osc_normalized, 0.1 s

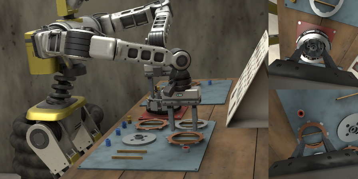R 522 -309 46, 0 0 -100, -100 -1 0, 57. L 380 4 72, 0 0 -100, 100 1 0, 64. Base. Camera 801 -1585 471, -31 93 -22, 95 29 -10

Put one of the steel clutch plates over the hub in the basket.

[0.000, 0.000, 0.000, 0.000, 0.000, 0.000, -0.03, 0.000, 0.000, -0.014, 0.000, 0.000, 0.000, -0.28, 0.000, 0.000, 0.000]
